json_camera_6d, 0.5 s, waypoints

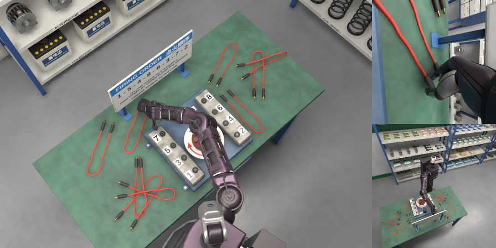R -176 -75 1891, 28 -8 96, -95 -20 26, 11, tips 13 23 104, 13 56 105, 5 37 62, -8 34 55, -18 32 50. Base. Camera 1744, 1 -38 -93
{"arm": {"position": [-0.176, -0.075, 1.891], "rotation": [-0.173, 0.976, 0.132, -0.946, -0.202, 0.255], "gripper": 0.011, "thumb": [0.013, 0.023, 0.104], "index": [0.013, 0.056, 0.105], "middle": [0.005, 0.037, 0.062], "ring": [-0.008, 0.034, 0.055], "little": [-0.018, 0.032, 0.050]}, "base": [0.000, 0.000, 0.000]}

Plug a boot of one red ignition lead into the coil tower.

{"arm": {"position": [-0.177, -0.075, 1.895], "rotation": [-0.173, 0.976, 0.134, -0.946, -0.203, 0.254], "gripper": 0.000, "thumb": [0.013, 0.031, 0.102], "index": [0.013, 0.049, 0.103], "middle": [0.006, 0.036, 0.060], "ring": [-0.008, 0.035, 0.054], "little": [-0.017, 0.033, 0.050]}, "base": [0.000, 0.000, 0.000]}
